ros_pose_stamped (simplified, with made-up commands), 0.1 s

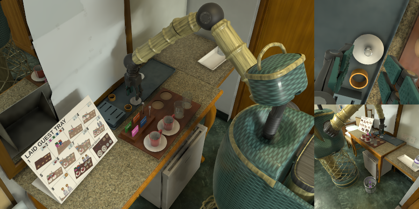R 829 -118 839, -1 0 -100, -99 -11 1, 52. Base. Camera -113 799 2178, 44 -52 -74, -76 -65 0
pose: {position: {x: 0.8288, y: -0.1178, z: 0.8393}, orientation: {x: 0.744, y: -0.669, z: -0.002, w: 0.002}}
gripper: {position: 0.0518}
base: {forward: 0.0000, left: 0.0000, turn_left: 0.000}

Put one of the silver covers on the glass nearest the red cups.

pose: {position: {x: 0.8298, y: -0.1244, z: 0.8169}, orientation: {x: 0.743, y: -0.669, z: -0.003, w: 0.003}}
gripper: {position: 0.0318}
base: {forward: -0.0001, left: 0.0000, turn_left: 0.000}
